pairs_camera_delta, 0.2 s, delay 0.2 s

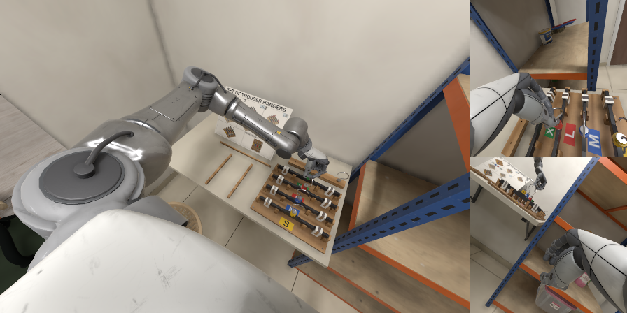R 301 661 469, 23 21 95, 41 -91 10, 26, tips 15 30 134, 25 71 135, 6 72 136, -11 72 131. L 316 85 662, 1 82 57, -100 4 -2, 0, tips 19 -44 123, 20 -57 124, 7 -48 68, -11 -46 60. Base. Head 33 51. Camera 1592, 0 -63 -78

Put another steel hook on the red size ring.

R: position x=+0 y=+0 z=+0 grip=+1 thumb thumb_x=+0 thumb_y=+0 thumb_z=+0 | L: position x=+0 y=+6 z=+8 rotation rx=+7.5 ry=+0.9 rz=+6.5 thumb thumb_x=+0 thumb_y=+3 thumb_z=+0 index index_x=+0 index_y=-2 index_z=+0 middle middle_x=+0 middle_y=+0 middle_z=+0 ring ring_x=+0 ring_y=+0 ring_z=+0 | base forward=+0 left=+0 turn_left=+0.0
